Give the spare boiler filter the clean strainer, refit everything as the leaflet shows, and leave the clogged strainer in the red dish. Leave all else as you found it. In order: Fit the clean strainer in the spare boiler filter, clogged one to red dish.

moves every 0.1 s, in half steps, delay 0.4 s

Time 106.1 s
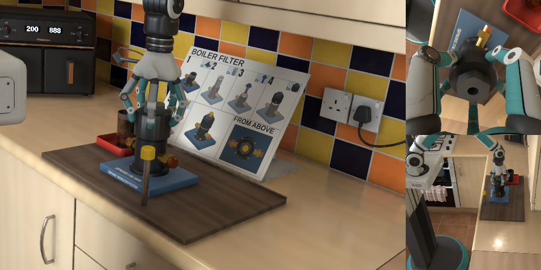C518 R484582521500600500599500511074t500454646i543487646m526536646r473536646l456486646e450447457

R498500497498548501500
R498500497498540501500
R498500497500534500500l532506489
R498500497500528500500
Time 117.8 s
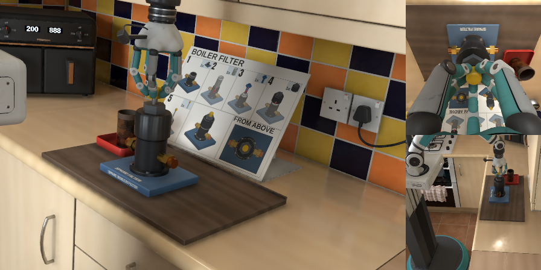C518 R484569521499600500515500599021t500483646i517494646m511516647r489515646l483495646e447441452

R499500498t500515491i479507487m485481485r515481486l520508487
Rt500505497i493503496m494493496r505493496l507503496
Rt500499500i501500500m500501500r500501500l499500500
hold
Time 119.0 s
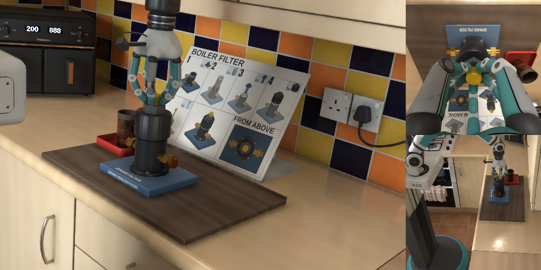C518 R484571521499600500515500599030t500478646i521493646m514519647r486519647l479493646e447442452

R501494497t500498500i502499500m501502500r499501500l498499500
R501480497t500495500i505499500m503504500r497504500l495498500
R498460497t500492500i508498500m505507500r495507500l492497500
R497438495t500490500i510497500m506508500r494509500l490497500
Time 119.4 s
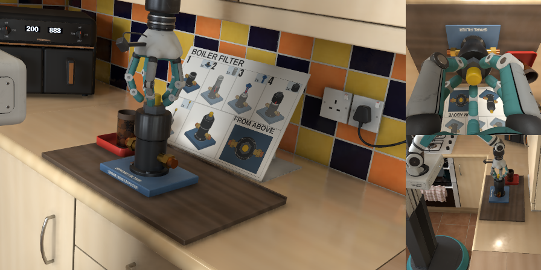C518 R484571521499600500515500599046t500469646i530490646m518525646r482525646l471490646e447442452

R495422492t500489500i511496500m507509500r493509500l489497500
R480420475t500489500i511496500m507510500r493510500l489497500
R459430457t500489500i511496500m507510500r493510500l488496500
R441452440t500489500i511496500m507510500r493510500l488496500
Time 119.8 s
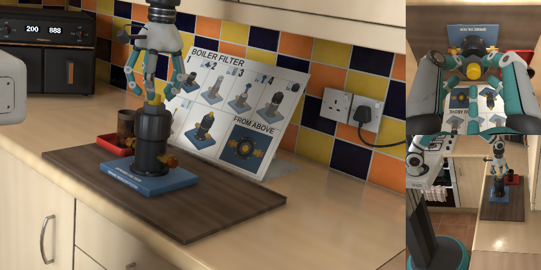C518 R484563521499600500515500599061t500461647i537488646m523531646r477531646l464488646e446438449

R431474428t500492500i509497500
R430486426t500495500
R437488433
R454490449
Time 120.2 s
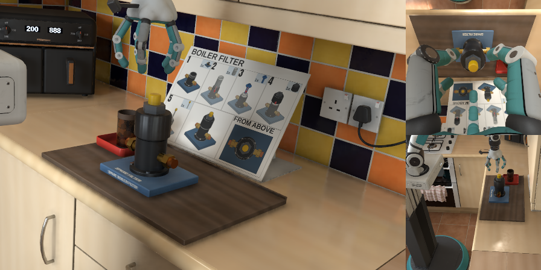C518 R476549513500600501515499599089t500447647i550484646m531543647r469543647l450484646e438429437

R469494465
R484496482
hold
hold
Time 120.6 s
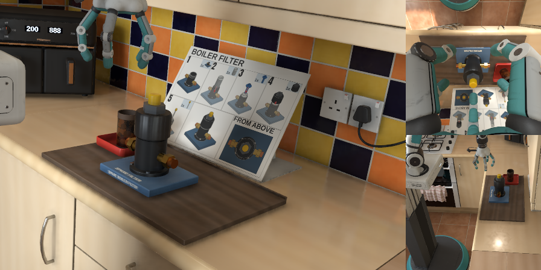C518 R463547500500600501515499599098t500442647i555482646m534546646r467546647l445482646e430422425

hold
hold
hold
hold
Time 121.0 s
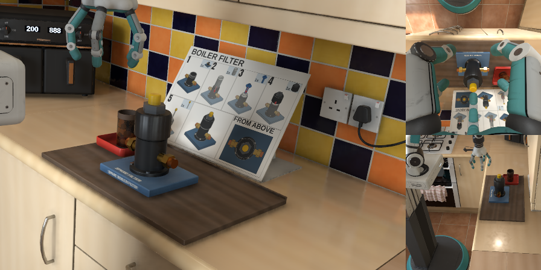C518 R461547498499600500515500599099t500442647i555482646m534546646r466546647l445482646e429422423

hold
hold
hold
hold
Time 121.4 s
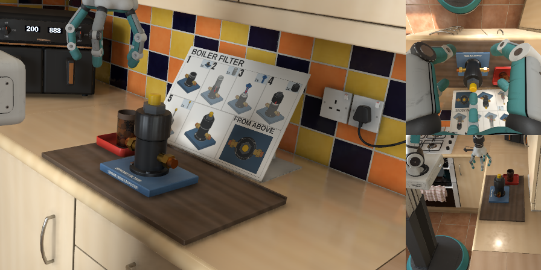C518 R461547498499600500515500599099t500442647i555482646m534546646r466546647l445482646e429422423

hold
hold
hold
hold
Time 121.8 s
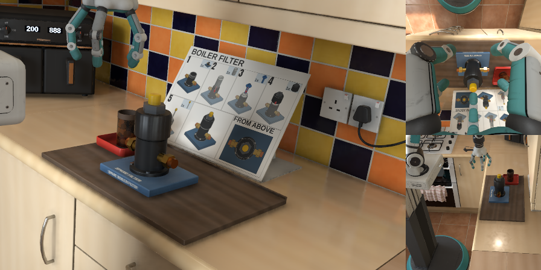C518 R461547498499600500515500599099t500442647i555482646m534546646r466546647l445482646e429422423

done
